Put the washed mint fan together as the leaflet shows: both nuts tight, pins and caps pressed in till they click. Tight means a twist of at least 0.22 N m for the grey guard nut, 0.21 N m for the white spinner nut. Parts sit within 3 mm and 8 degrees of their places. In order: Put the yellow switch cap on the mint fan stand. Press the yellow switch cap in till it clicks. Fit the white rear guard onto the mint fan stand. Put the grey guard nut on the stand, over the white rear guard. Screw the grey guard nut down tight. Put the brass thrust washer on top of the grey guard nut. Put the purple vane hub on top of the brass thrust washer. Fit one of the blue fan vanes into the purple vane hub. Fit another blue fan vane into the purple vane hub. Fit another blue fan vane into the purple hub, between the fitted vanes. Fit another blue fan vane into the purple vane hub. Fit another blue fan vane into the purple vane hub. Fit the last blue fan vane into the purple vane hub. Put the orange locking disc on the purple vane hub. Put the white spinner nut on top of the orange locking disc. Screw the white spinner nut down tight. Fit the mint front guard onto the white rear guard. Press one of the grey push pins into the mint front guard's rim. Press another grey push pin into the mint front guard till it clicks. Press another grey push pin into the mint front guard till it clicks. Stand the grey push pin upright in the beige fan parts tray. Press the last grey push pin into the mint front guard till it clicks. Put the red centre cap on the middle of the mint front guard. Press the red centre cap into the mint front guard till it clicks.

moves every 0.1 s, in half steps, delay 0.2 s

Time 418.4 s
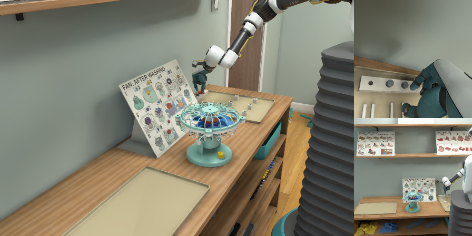C524 R527636650502600501445500583016t515525624i515568625m506544574r490540566l479539559e604536640

R498504553
R499498526
hold
hold
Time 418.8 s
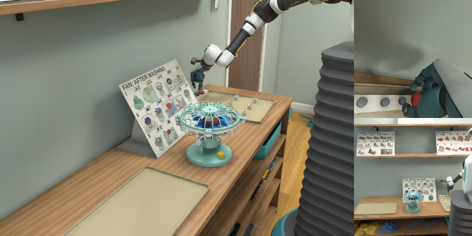C524 R526638660500600500445500583016t515525624i515568625m506544574r490540566l479539559e606540640

hold
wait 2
R501492494
hold
hold
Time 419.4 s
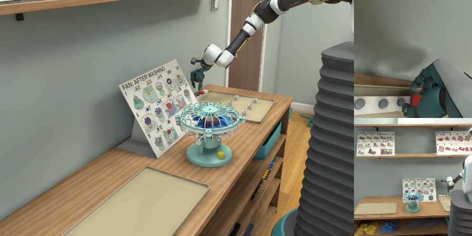C524 R526638660500600500445500583016t515525624i515568625m506544574r490540566l479539559e606540640

hold
R506510499
R511526498
R511532496
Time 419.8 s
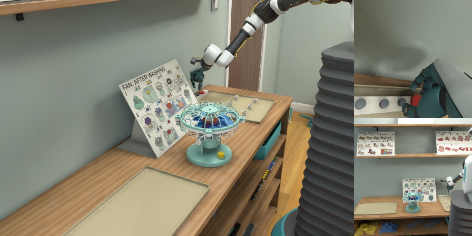C524 R526637659500600500445500583016t515525624i515568625m506544574r490540566l479539559e607541640

R505524497
R503518496
R503514496
R503506496
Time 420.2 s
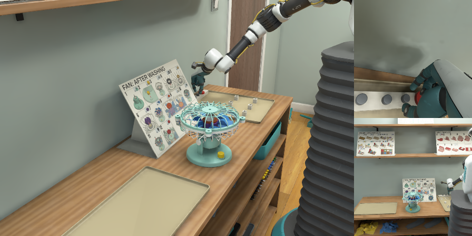C524 R527645659500600500445500583016t515525624i515568625m506544574r490540566l479539559e611552637

hold
hold
Rt500506500i500495500
hold
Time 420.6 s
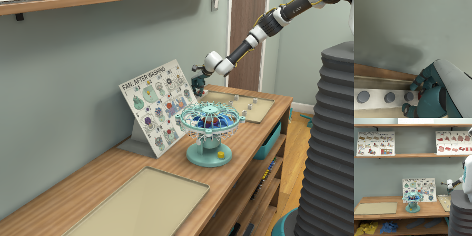C524 R527646659500600500445500583015t515526624i515568625m506544574r490540566l479539559e611554636

Rt500505500i500495500
Rt500504500i500495500
Rt500504500i501495500
Rt500504500i501494500
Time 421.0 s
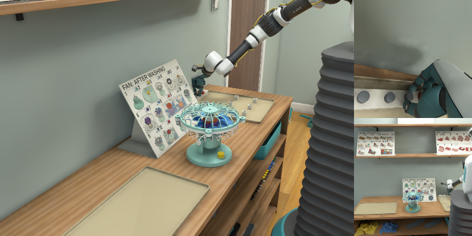C524 R527646659500600500445500583006t515532624i515562626m506544574r490540566l479539559e611554636

Rt500502499i500497499
Rt501507497i501493497m500500498r500500498l500500499
Rt501511496i502489496m500500497r500500497l501500497
Rt501512496m500500497r500500497
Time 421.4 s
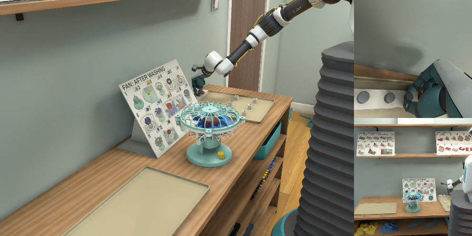C524 R527646659500600500445500583004t515532624i516560625m506544574r490540565l479539559e611554636

Rt501511497m500500497r500500497l501501497
Rm500500497r500500497
Rm500500497r500500497l500500498
Rm500500497r500500497l500500498
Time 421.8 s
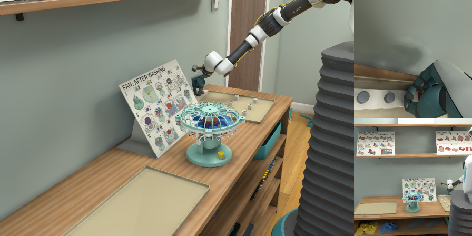C524 R527646659500600500445500583003t515534624i516560625m506544569r490540561l479540555e611554636

hold
Rm500500497r500501497l500501498
hold
R500486498m500500497l500501498
R500478498m500501498r499501499
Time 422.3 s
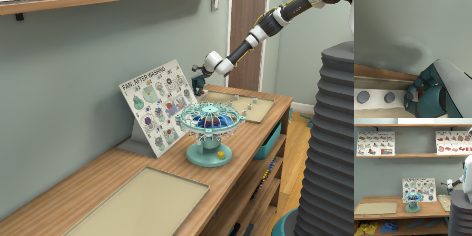C524 R527646659500600500445500583003t515534624i516560625m506544565r491541558l479540553e611554636

R502474498
R503472496
R502466498r500502499l500501500
R500462498
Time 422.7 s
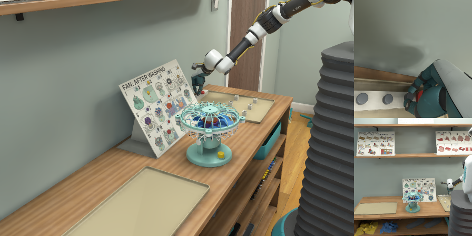C524 R527643659500600500445500583004t515534624i516560625m506545563r490542556l478541551e610548639

R501472496
R503484494
hold
hold
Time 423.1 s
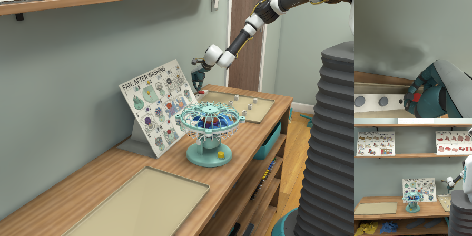C524 R527638659499600500445500583004t515534624i516560625m506545563r490543556l478542551e606539641

R503490476
R501486453500498500500
R500478427
R501474409500498498500
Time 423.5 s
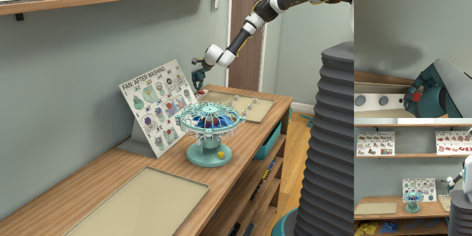C524 R527637656500600500445500583004t515534624i516560625m506545563r490543556l478542551e605537641

R500470392500496498500
R501470388500496500500t502510497
R501470386
R505470389498498500500
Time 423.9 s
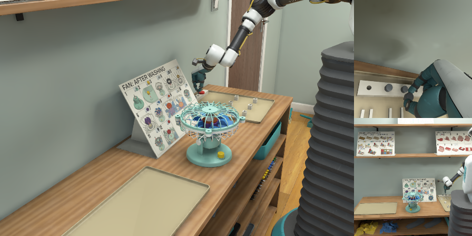C524 R526632634500600501443499582004t515534624i516560625m506545563r490543556l478542551e601534639

R509468390
R513466388
R517466389
R519464392500496500500
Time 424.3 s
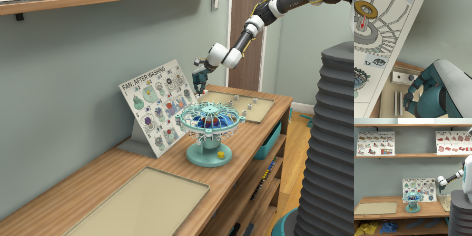C524 R528626611500600500442500581004t516534624i516560625m506545563r490543556l478542551e606550635

R517462391500488498500
R513462390500478498500
R511462390500466500500
R509460392500458500500
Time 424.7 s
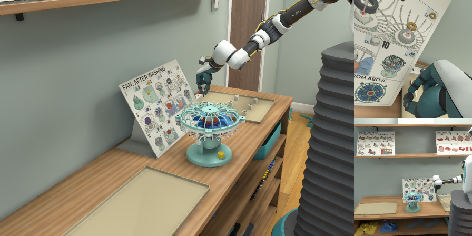C524 R530619591500600500437500578004t516534624i516560625m506545563r490543556l478542551e610569621

R508458394500452500500
R506456393500448500500
R505458391500446500500
R504460393500444500500
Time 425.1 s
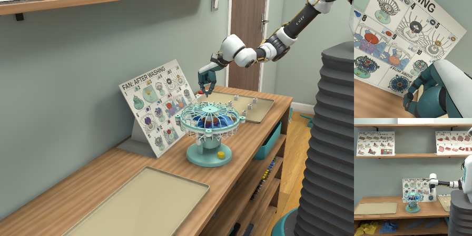C524 R532610567501600500414500551004t516534624i516560625m506545563r490543556l478542551e612581606

R504464403500448502500
R503470419500456502500
R503482440498466500500
R504496458498478500500
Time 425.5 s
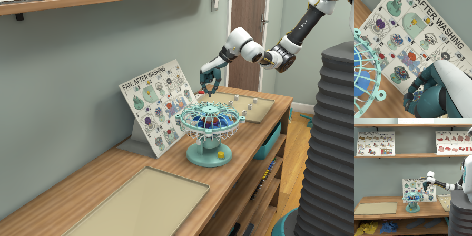C524 R532603547500600500401500517004t516534624i516560625m506545563r490543556l478542551e613587590

R502512478500488500500
R502522492
R502518498
hold
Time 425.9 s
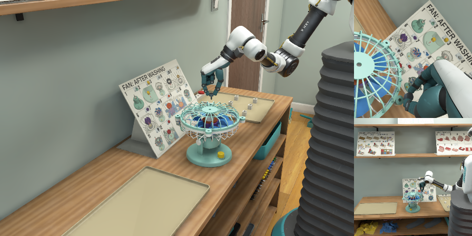C524 R532604541500600501400500506004t516534624i516560625m506545563r490543556l478542551e614588586

hold
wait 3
R502500500
hold
hold
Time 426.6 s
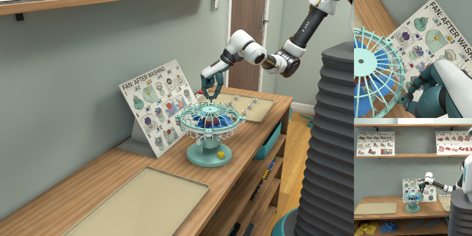C524 R532607541500600500400500506004t516534624i516560625m506545563r490543556l478542551e615589586

hold
R502500500
R502502502
R502506502
R502506500
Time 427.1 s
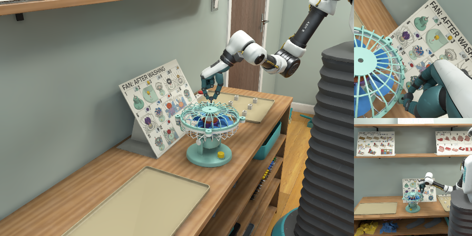C524 R532607541500600500400500506004t516534624i516560625m506545563r490543556l478542551e615589587

R502506498
R502506498
hold
hold
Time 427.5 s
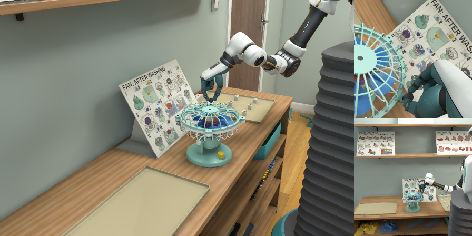C524 R532609542500600500400500506003t516534624i516559625m506545563r490543556l478542551e616589587

hold
R502502498t502517495i503482493r500500501
R502506498t503525490i505474488
R502510498t503526489i504473487
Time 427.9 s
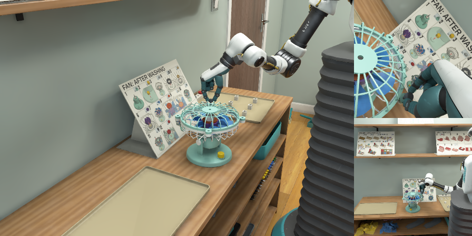C524 R532609542500600500400500506003t516534624i517559625m506545563r490543556l478542551e616589587

R502512500t503526489r500500499
R502514500
R502514500500500500500
R502516498
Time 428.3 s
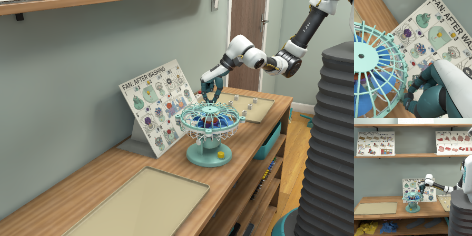C524 R532611542500600500400500506002t516535624i517559625m506545563r490543556l478542551e617589587

R502518500
R502518500
R502510500
R502504500
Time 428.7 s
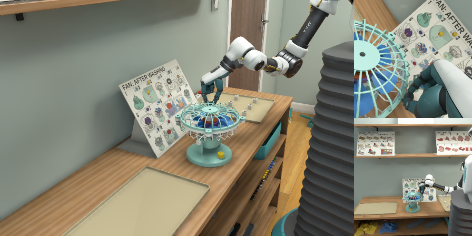C524 R532613541499600500400499506002t517535624i517559625m506545563r490543556l478542551e617590587

R502500500
R502496500
R502494500
R502492500
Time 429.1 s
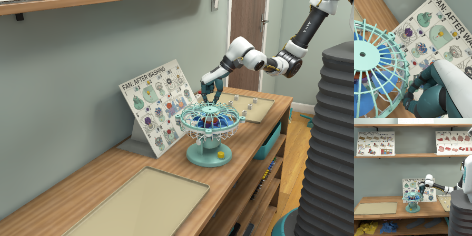C524 R532612541500600500400500506003t517535624i517559625m506545563r490543556l478542551e617589587

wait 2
Rt501514496i502486495
Rt500501500i500499500
R502494500t500498500i500502500
Rt500496500i499504500
Rt499492499i499507499m500500502r500499502l500499501
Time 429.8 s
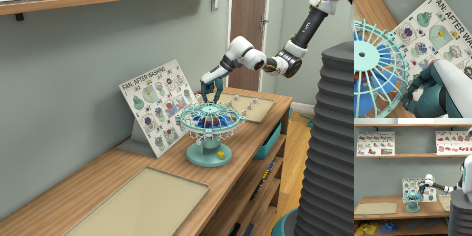C524 R532612542500600500400500506006t517532624i517561626m506545563r490543556l478542551e617589587

Rt499493500i499507500m500499506r500497503l501498505
Rt499496500i499504500m500498508r500499505l500499503
Rm500499507r500499503l501498503
R502492498t499500500m500500505r500500502l501498503
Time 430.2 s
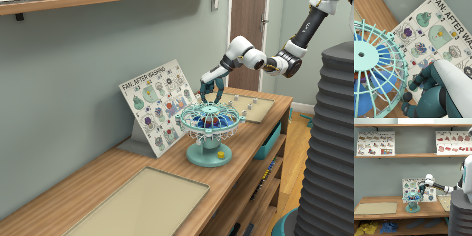C524 R532612542500600500400500506016t516525624i516568625m506543570r490541560l478540555e617589587

R502480498r500500502
R502472500r500500502
R502472502500502500500r500500502l500500502
R503480515500506500500r500500502
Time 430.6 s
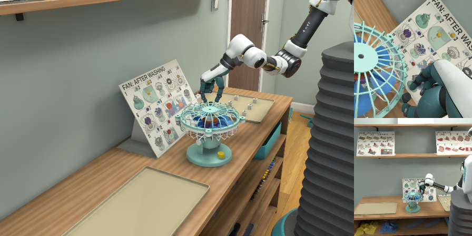C524 R532608542500600500400500506016t515525624i516568625m507543574r490541563l479538558e616589587

R505494536500514500500r500500502
R506508562500522500500r500500502l500501501
R508522587500532500500
R508532605500538500500
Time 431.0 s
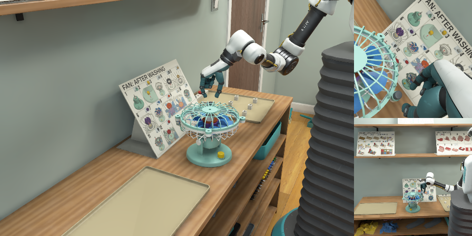C524 R533608549500600500401500516016t515525624i516568625m507544574r490541565l479538559e615586596

R506538615500540500500
R504542619500540500500
R500544616500536500500
R492548615500532500500
